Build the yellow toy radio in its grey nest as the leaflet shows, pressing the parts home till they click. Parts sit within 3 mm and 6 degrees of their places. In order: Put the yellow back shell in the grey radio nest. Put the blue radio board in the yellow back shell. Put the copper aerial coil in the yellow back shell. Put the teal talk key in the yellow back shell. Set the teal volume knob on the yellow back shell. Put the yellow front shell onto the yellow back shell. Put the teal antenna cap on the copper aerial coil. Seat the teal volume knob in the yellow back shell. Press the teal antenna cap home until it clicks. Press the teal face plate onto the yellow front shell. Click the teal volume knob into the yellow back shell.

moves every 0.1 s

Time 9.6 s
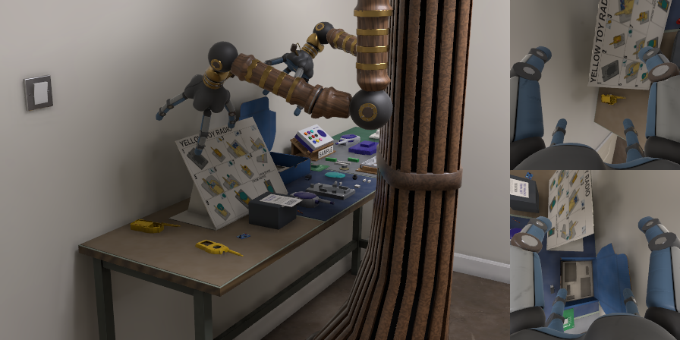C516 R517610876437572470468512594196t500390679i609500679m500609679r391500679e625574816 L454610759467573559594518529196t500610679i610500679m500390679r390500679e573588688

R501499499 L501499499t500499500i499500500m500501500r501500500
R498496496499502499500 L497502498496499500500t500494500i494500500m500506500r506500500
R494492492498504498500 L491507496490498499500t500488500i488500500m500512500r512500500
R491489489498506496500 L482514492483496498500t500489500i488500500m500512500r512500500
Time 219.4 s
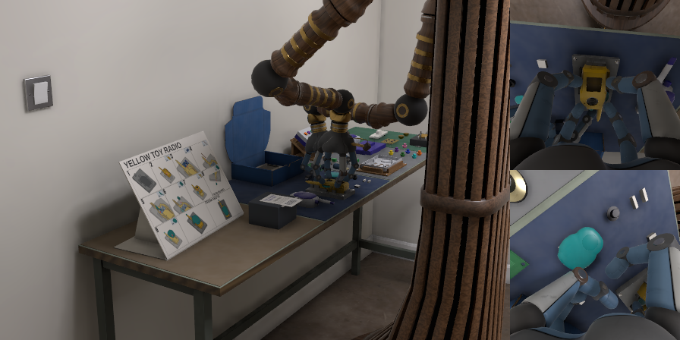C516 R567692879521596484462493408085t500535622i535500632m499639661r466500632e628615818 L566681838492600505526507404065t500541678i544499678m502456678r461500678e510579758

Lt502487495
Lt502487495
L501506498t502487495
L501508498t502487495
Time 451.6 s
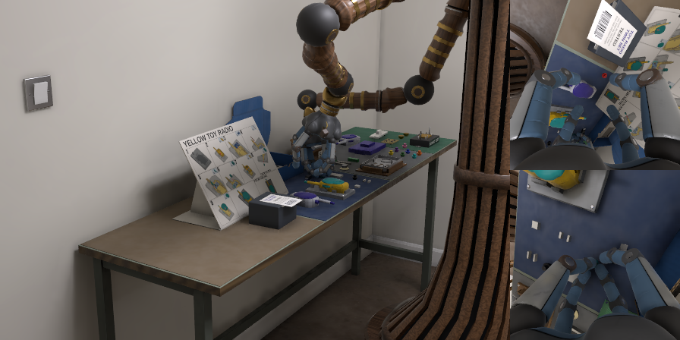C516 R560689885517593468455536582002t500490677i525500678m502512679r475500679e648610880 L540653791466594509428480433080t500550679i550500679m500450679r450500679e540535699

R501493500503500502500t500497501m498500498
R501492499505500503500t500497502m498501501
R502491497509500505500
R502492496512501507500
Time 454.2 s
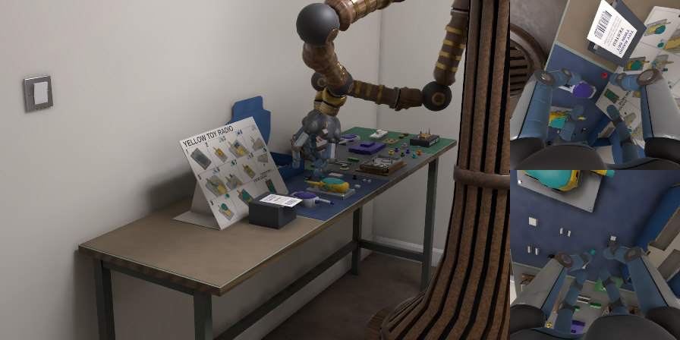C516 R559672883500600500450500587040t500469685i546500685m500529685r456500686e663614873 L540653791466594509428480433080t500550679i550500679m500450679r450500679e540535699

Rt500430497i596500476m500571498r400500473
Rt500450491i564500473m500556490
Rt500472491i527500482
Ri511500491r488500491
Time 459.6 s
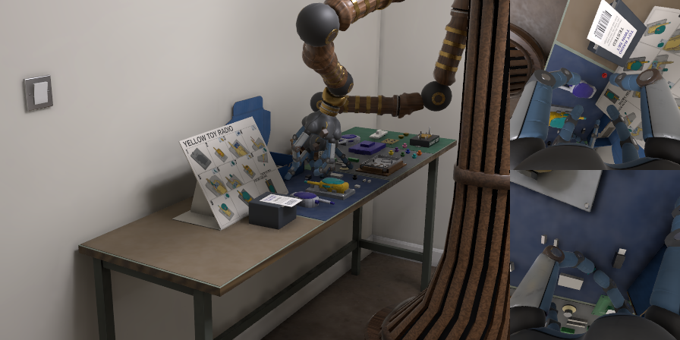C516 R559693884501600500449500586007t500484659i649500655m500510657r356500659e663614874 L540653791466594509428480433080t500550679i550500679m500450679r450500679e540535699

Rr497500497
Rr497500497
hold
Rt500496504i497500503m500509506r501500501
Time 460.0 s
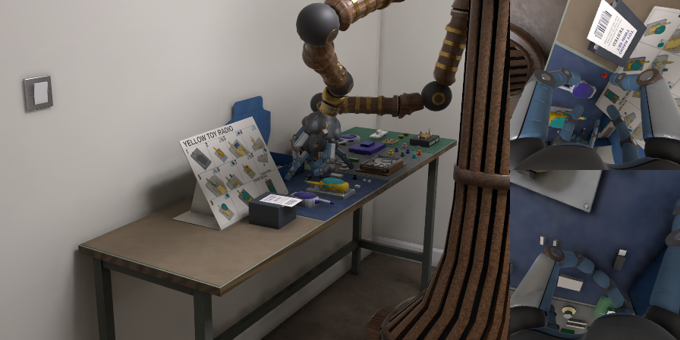C516 R559693884500600500449500586007t500484659i649500654m500510657r352500656e663614874 L540653791466594509428480433080t500550679i550500679m500450679r450500679e540535699

R502498500
R502497500500499500500
hold
R501499500
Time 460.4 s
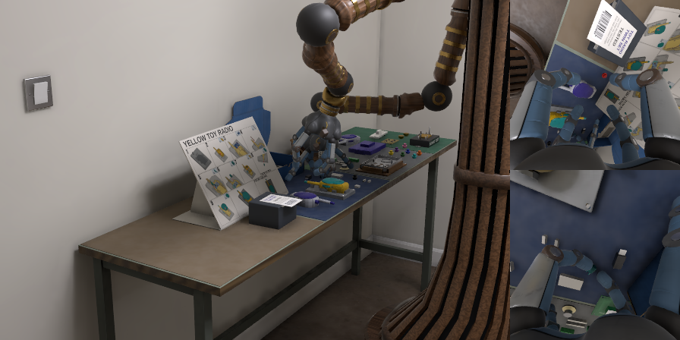C516 R559692884501600500448500586019t500480663i646500657m500519663r354500657e663614874 L540653791466594509428480433080t500550679i550500679m500450679r450500679e540535699

R501499500
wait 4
R501501500
R501502500500499501500
hold
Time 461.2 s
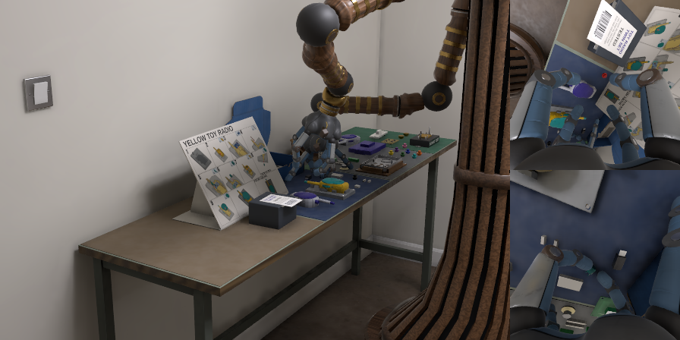C516 R559693883500600500448500585019t500480663i646500657m500519663r354500657e663614874 L540653791466594509428480433080t500550679i550500679m500450679r450500679e540535699

R502500500500500500500
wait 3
Rt500505500m500495500
hold
Rt500505500m500495500
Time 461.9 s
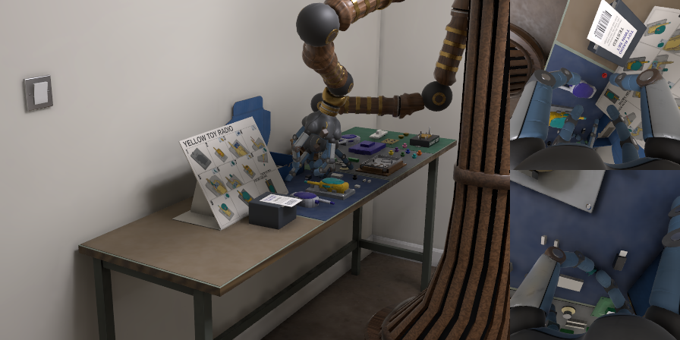C516 R559693883500600500448500585011t500485663i646500657m500515663r354500657e663614873 L540653791466594509428480433080t500550679i550500679m500450679r450500679e540535699

Rt500505500m500495500
Rt500505500m500495500
Rt500505500m500495500
Rt500502498i499500501m500496497r501500501
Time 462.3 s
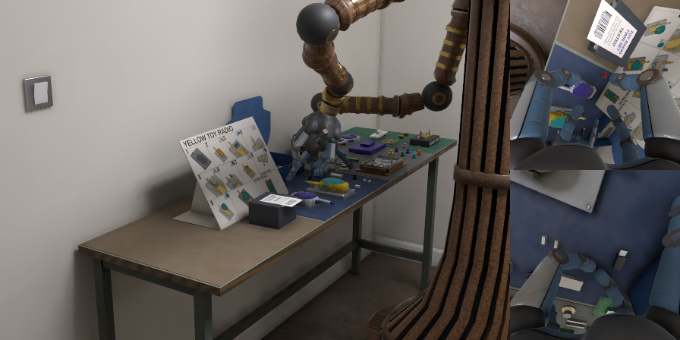C516 R559693883500600500448500585005t500488665i646500657m500513665r354500657e663614873 L540653791466594509428480433080t500550679i550500679m500450679r450500679e540535699

Rt500506494i494500505m500490492r506500505
Rt500510490i493500506m500485486r508500506
Ri492500506m500484486r508500506
Ri492500506r508500506
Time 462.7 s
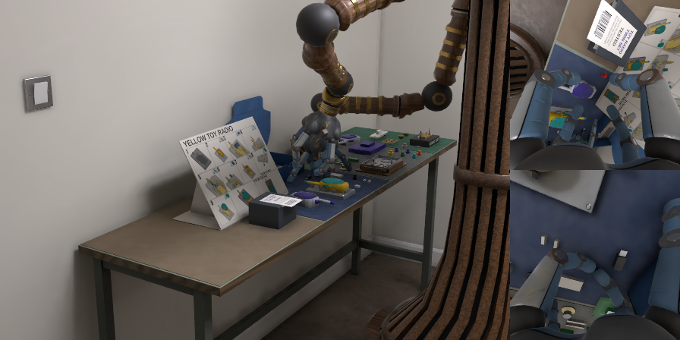C516 R559693883500600500448500585006t500488663i638500664m500513664r362500664e663614873 L540653791466594509428480433080t500550679i550500679m500450679r450500679e540535699

Ri492500506r508500506
Ri492500505r508500505
Ri492500505r508500505
Ri492500505r508500505
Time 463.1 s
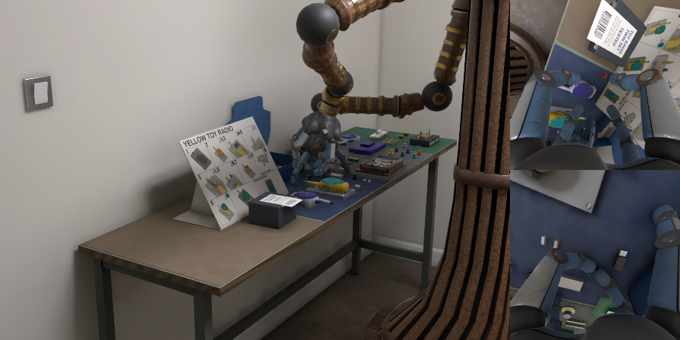C516 R559693883500600500448500585006t500488664i629500670m500513664r372500670e663614873 L540653791466594509428480433080t500550679i550500679m500450679r450500679e540535699

Ri492500505r508500505
R501498500i491500505r509500505
R501497500
R501497500i493500504r508500504
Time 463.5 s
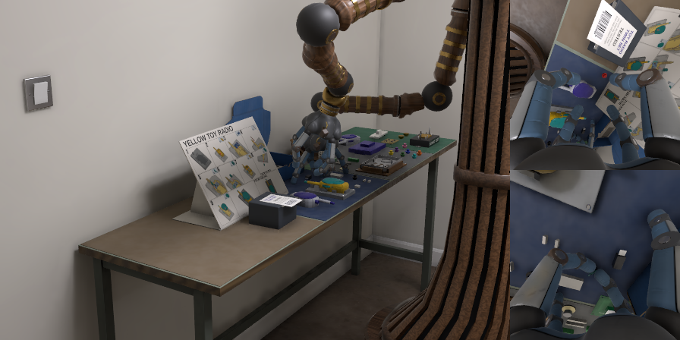C516 R559692883500600500448500585006t500488664i622500674m500513664r379500675e663614873 L540653791466594509428480433080t500550679i550500679m500450679r450500679e540535699

R501495501i494500503r506500503
R501493501
R501492500
R502491500i498500501
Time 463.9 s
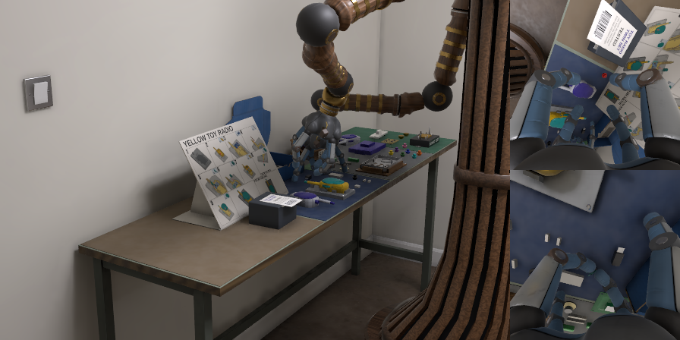C516 R559689883500600500448500585006t500488664i617500677m500513664r384500677e663614873 L540653791466594509428480433080t500550679i550500679m500450679r450500679e540535699

R502493500
hold
hold
hold
Rr496500497
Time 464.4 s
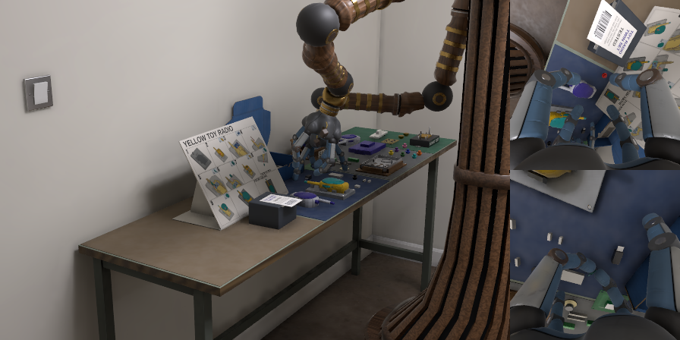C516 R560688883500600500448500585006t500488664i616500677m500513664r384500677e663614873 L540653791466594509428480433080t500550679i550500679m500450679r450500679e540535699

Rr495500497
Rr494500497
Rr493500496
Rr494500496
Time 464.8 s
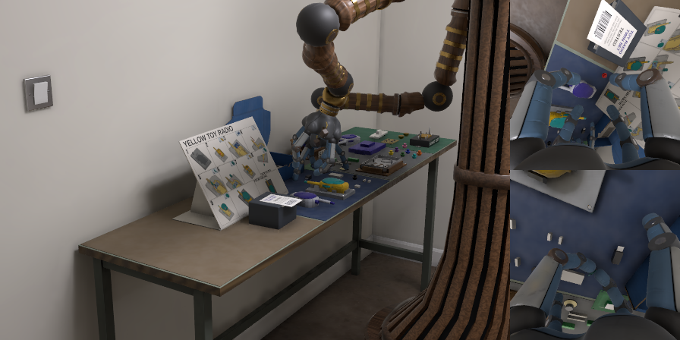C516 R560688883500600500448500585006t500488664i616500677m500513664r376500673e663614873 L540653791466594509428480433080t500550679i550500679m500450679r450500679e540535699

Rr495500496
Rr494500496
Rr493500495
hold
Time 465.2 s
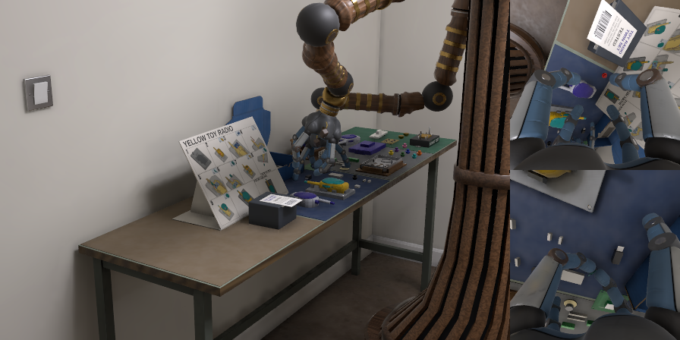C516 R560688883500600500448500585006t500488664i616500677m500513664r369500667e663614873 L540653791466594509428480433080t500550679i550500679m500450679r450500679e540535699

hold
R501491497500503500500
R501482494500506500500
R502476491499509500500
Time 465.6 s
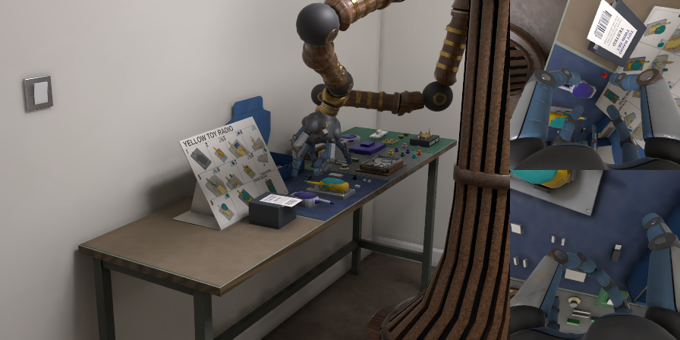C516 R559683882500600500453500588006t500488664i616500677m500513664r367500666e664614873 L540653791466594509428480433080t500550679i550500679m500450679r450500679e540535699

R502474488499512500500
R501476486497514500500
R499482485495516501500
R499490486493517501500
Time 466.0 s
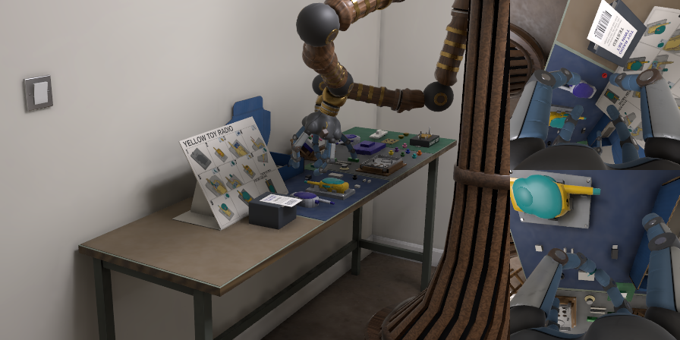C516 R559674875498600495475504597006t500488664i616500677m500513664r367500666e664615873 L540653791466594509428480433080t500550679i550500679m500450679r450500679e540535699

R499496486492517501500
R499498486491517501500
R499499486491517502500
R499499487491517502500
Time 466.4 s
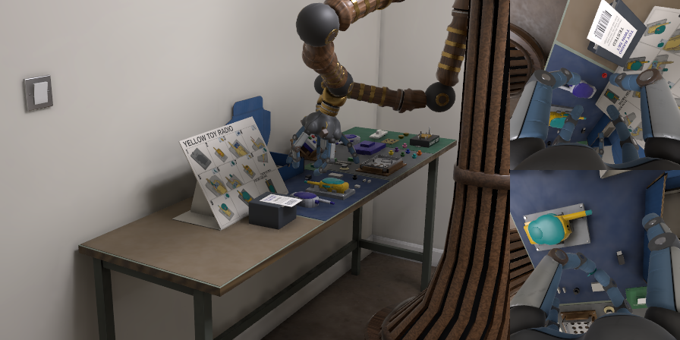C516 R558674868494598483501517599006t500488664i616500677m500513664r367500666e666615872 L540653791466594509428480433080t500550679i550500679m500450679r450500679e540535699

R499499487491517502500
R500499486491517502500
R500500486492517502500
R499500486492516502500
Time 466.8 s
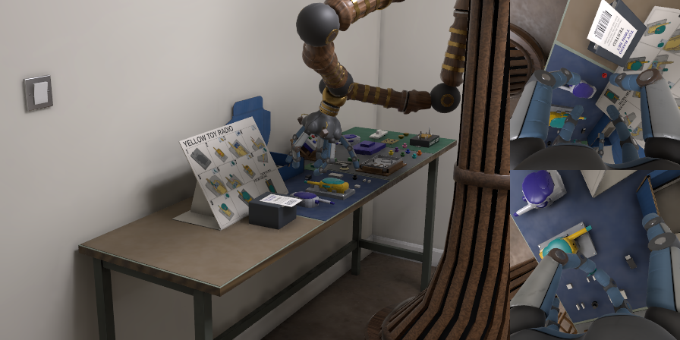C516 R557673862485595474526529592006t500488664i616500677m500513664r367500666e670616872 L540653791466594509428480433080t500550679i550500679m500450679r450500679e540535699

R498501486491515502500
R497504485490514502500
R496507484489511502500
R496509485490508503500
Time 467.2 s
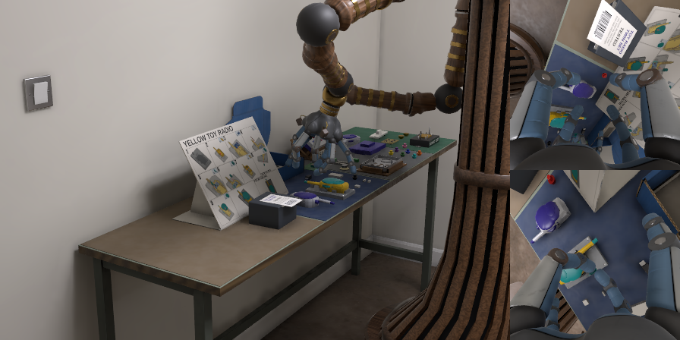C516 R554676855477590464542543580006t500488664i616500677m500513664r367500666e674616872 L540653791466594509428480433080t500550679i550500679m500450679r450500679e540535699

R496510487491506503500
R497510488492504503500
R497508490493503503500
R498504494
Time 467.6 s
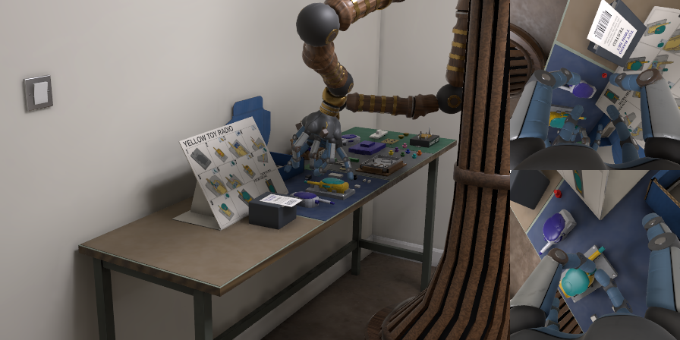C516 R552680849472585456545553572006t500488664i616500677m500513664r367500666e676617872 L540653791466594509428480433080t500550679i550500679m500450679r450500679e540535699

R500500499498500501500
hold
hold
R501503500499500498500
